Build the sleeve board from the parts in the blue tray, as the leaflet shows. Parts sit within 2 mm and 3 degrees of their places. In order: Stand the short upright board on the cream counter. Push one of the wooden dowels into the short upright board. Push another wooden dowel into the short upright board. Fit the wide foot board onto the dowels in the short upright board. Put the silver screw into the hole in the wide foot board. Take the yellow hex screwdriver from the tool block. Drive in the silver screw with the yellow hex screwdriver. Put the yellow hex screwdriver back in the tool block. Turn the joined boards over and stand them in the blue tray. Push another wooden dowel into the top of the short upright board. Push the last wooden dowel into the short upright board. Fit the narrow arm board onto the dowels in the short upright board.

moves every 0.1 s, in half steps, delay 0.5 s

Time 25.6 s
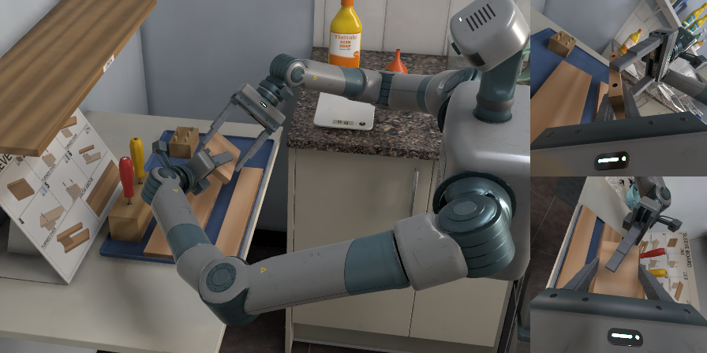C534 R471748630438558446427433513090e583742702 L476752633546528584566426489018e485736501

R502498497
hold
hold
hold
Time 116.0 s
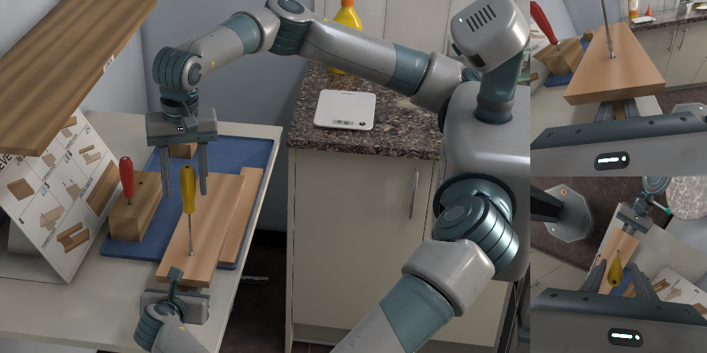C534 R460720554500600501403500475056e510662622 L461779555516541590599500483018e508746433

R503498502500358500500
R503498502500390500500
R503498502500434500500
hold
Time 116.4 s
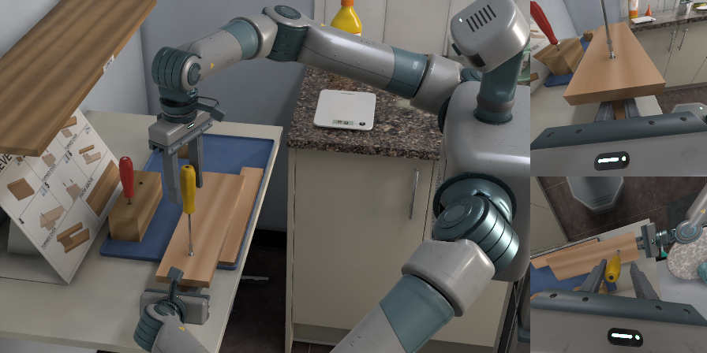C534 R460720553500600501452501413056e509666622 L461779555516541590599500483018e508746433

R502498501500490500460
R502498501500498500460
R502498501500500500465
hold
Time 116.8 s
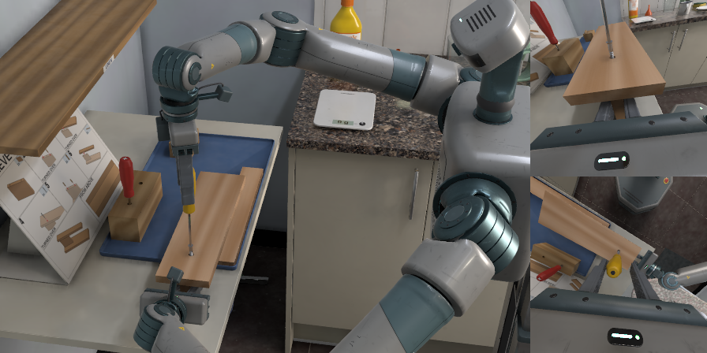C534 R460719554500600501527501404056e508669622 L461779555516541590599500483018e508746433

R503498502500502500500
R503500502500532500500
R503500502499576502500
R503502502499616502500e504486498
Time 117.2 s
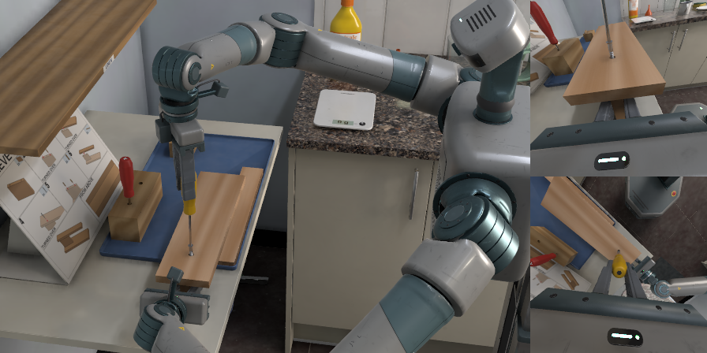C534 R460720554500600501539501408027e508669622 L461779555516541590599500483018e508746433

R503502502499636502500
R503502502499642502500
R502502501499644502500
R502502501499646502500
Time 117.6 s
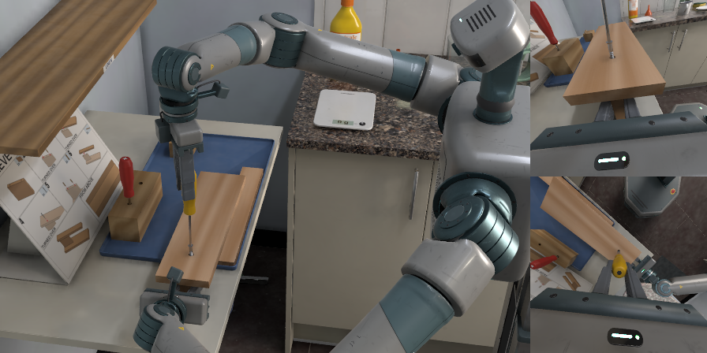C534 R460720553500600501531501405027e508669622 L461779555516541590598500483018e508746433

R502502501499646502500
R502502501499646502500
R502502501499646502500e506478497
R502502501501646503500
